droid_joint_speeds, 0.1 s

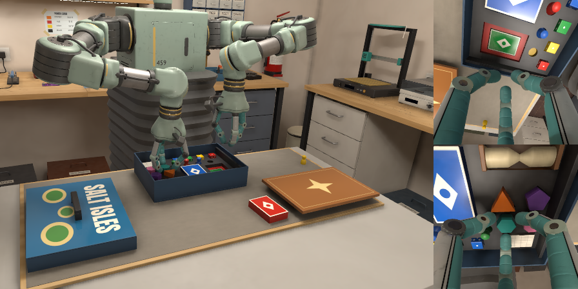R joints 86 39 -104 123 -125 96 3, 376 -162 56, -9 -2 -100, -61 -79 8, 33, tips 0 -25 147, 21 12 147, -21 12 147. L joints 98 16 -104 107 -114 91 -80, 435 17 124, 1 0 -100, -79 -61 0, 19, tips 0 17 147, 15 -8 147, -15 -9 146. Torso joints 410. Base. Camera 1250 -615 501, -76 54 -36, 56 82 6

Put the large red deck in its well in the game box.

[0.04, 0.00, 0.02, 0.02, 0.03, 0.03, -0.01, 0.75, 0.000, 0.000, 0.000, 0.000, 0.000, 0.000, 0.000, 0.000, 0.000, 0.00, 0.00, 0.00, 0.00, 0.00, 0.00, 0.00, 0.87, 0.000, 0.000, 0.000, 0.000, 0.000, 0.000, 0.000, 0.000, 0.000, 0.000, 0.000, 0.000, 0.00]
